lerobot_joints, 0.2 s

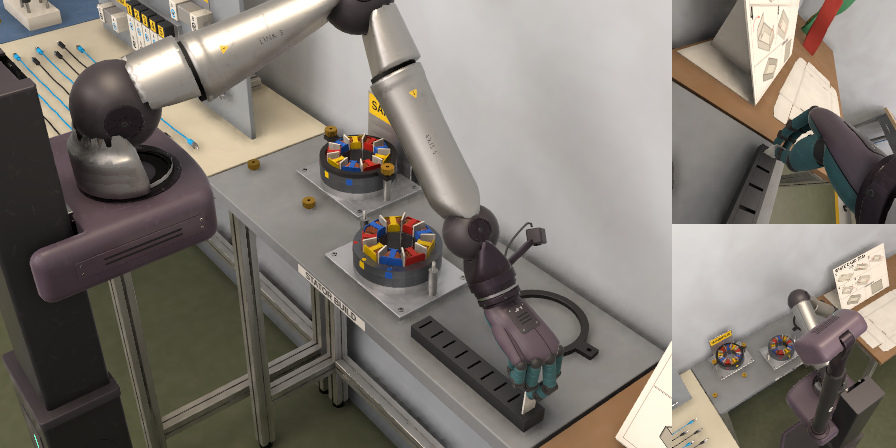R joints 13 76 -39 90 -3 2 73, 423 -437 923, 0 -7 -100, 1 -100 7, 0, tips 15 40 124, 24 54 125, 6 54 125, -10 40 62, -21 40 56. Torso joints 881. Base. Camera -268 -969 1806, 46 67 -58, 81 -58 -2
{"j1.pos": 13.2, "j2.pos": 75.5, "j3.pos": -39.4, "j4.pos": 90.1, "j5.pos": -3.0, "j6.pos": 2.0, "j7.pos": 73.4, "grip.pos": 0, "thumb_x.pos": 15.2, "thumb_y.pos": 40.2, "thumb_z.pos": 123.8, "index_x.pos": 23.7, "index_y.pos": 53.9, "index_z.pos": 125.0, "middle_x.pos": 5.7, "middle_y.pos": 54.0, "middle_z.pos": 124.6, "ring_x.pos": -9.9, "ring_y.pos": 40.4, "ring_z.pos": 61.6, "little_x.pos": -21.0, "little_y.pos": 40.1, "little_z.pos": 55.9, "t1.pos": 881.2, "forward.pos": 0.0, "left.pos": 0.0, "turn_left.pos": 0.0}

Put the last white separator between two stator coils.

{"j1.pos": 13.2, "j2.pos": 75.2, "j3.pos": -39.4, "j4.pos": 90.2, "j5.pos": -3.1, "j6.pos": 2.1, "j7.pos": 73.2, "grip.pos": 0, "thumb_x.pos": 16.1, "thumb_y.pos": 49.5, "thumb_z.pos": 120.6, "index_x.pos": 22.7, "index_y.pos": 49.2, "index_z.pos": 123.1, "middle_x.pos": 5.5, "middle_y.pos": 49.5, "middle_z.pos": 122.4, "ring_x.pos": -9.9, "ring_y.pos": 40.4, "ring_z.pos": 59.1, "little_x.pos": -20.5, "little_y.pos": 39.8, "little_z.pos": 54.6, "t1.pos": 881.3, "forward.pos": 0.0, "left.pos": 0.0, "turn_left.pos": 0.0}
